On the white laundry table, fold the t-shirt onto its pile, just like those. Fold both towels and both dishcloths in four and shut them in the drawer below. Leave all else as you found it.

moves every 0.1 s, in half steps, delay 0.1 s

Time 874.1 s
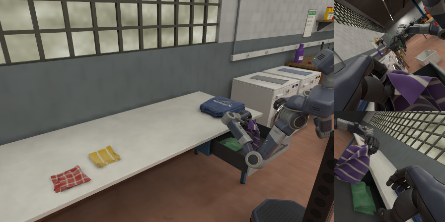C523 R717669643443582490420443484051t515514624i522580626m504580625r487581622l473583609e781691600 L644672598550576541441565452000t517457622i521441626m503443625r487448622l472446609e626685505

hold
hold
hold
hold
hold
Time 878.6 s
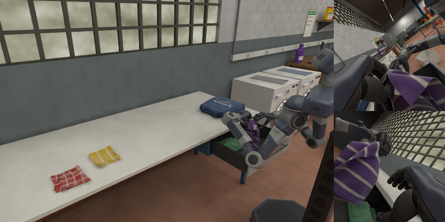C523 R675692629429567479436426480067t515506624i521588626m504588625r488588622l473590609e757699582 L644672598550576541441565452000t517457622i521441626m503443625r487448622l472446609e626685505

Re491500496
hold
R492500491
R479500480
R467500469
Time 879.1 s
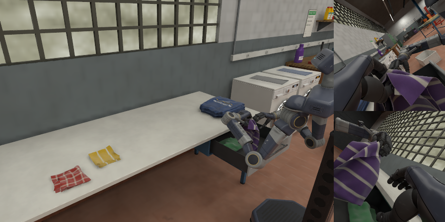C523 R674692628429567478436426480067t515506624i521588626m504588625r488588622l473590609e755699581 L644672598550576541441565452000t517457622i521441626m503443625r487448622l472446609e626685505

R464502464
R462502465
R462500465
R463500466 L502498499
R463500466
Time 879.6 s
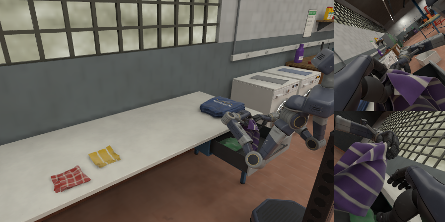C523 R664692619429567478436426480067t515506624i521588626m504588625r488588622l473590609e754699576 L644672598550576541441565452000t517457622i521441626m503443625r487448622l472446609e626685505

R463500466
R463500466
R474498469 L500498500
R494494475 L497498507
R509488480 L495500510
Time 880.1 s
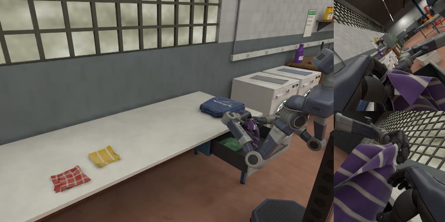C523 R654693610429567478436426480067t515506624i521588626m504588625r488588622l473590609e755699575 L643672598550576541441565452000t517457622i521441626m503443625r487448622l472446609e626685505

R512488481 L495500510
R512488481 L494498509
R512488481e503498482 L492498510
R514486480 L493498511
R514486480 L495498510
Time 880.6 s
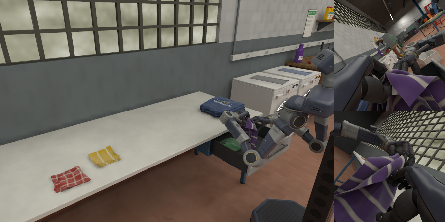C523 R656690605429567479436426481067t515506624i521588626m504588625r488588622l473590609e754698568 L641672601550576541441565452000t517457622i521441626m503443625r487448622l472446609e624683507

R512490481 L494498509
R510492478 L494500509
R508494474 L495500508
R506496475 L495498508
R506496475 L495498508
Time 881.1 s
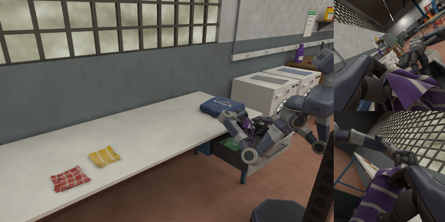C523 R659687599429567479436426480067t515506624i521588626m504588625r488588622l473590609e754697560 L639672604550576541441565452000t517457622i521441626m503443625r487448622l472446609e621682509

R509496476 L496498509
R508496474 L496498509
R508496474 L495498508
R508496474 L495498508
R506496475 L495498508
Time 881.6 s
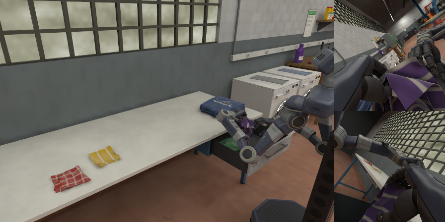C523 R660686592429567479436426480067t515506624i521588626m504588625r488588622l473590609e755694552 L637672606550576541441565452000t517457622i521441626m503443625r487448622l472446609e620681511

R506496480 L497500507
L499500503
hold
L502498499
hold
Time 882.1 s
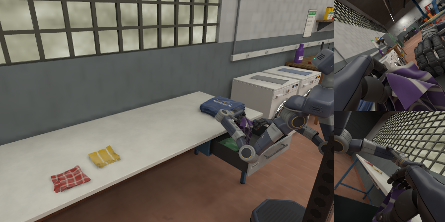C523 R661686588429567479436426480067t515506624i521588626m504588625r488588622l473590609e755692548 L636672607550576541441565452000t517457622i521441626m503443625r487448622l472446609e619680512

hold
hold
hold
hold
hold
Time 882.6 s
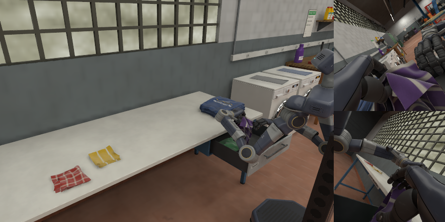C523 R661686588429567478436426480067t515506624i521588626m504588625r488588622l473590609e755692548 L636672607550576541441565452000t517457622i521441626m503443625r487448622l472446609e619680512

hold
hold
hold
hold
hold
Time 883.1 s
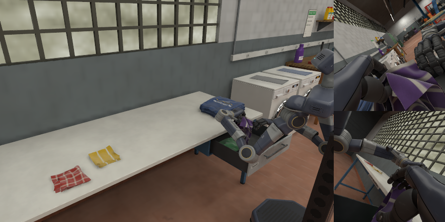C523 R661686588429567478436426480067t515506624i521588626m504588625r488588622l473590609e755692548 L636672607550576541441565452000t517457622i521441626m503443625r487448622l472446609e619680512

hold
hold
hold
hold
hold
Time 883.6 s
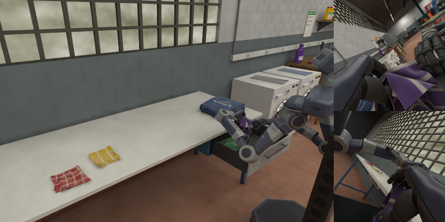C523 R661686588429567478436426480067t515506624i521588626m504588625r488588622l473590609e755692548 L636672607550576541441565452000t517457622i521441626m503443625r487448622l472446609e619680512

hold
hold
hold
hold
hold
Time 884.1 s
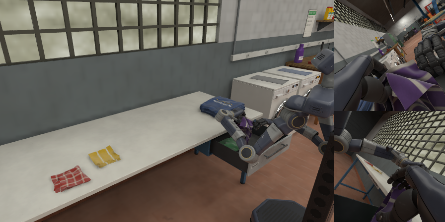C523 R661686588429567478436426480067t515506624i521588626m504588625r488588622l473590609e755692548 L636672607550576541441565452000t517457622i521441626m503443625r487448622l472446609e619680512

hold
hold
hold
hold
hold
R494494494
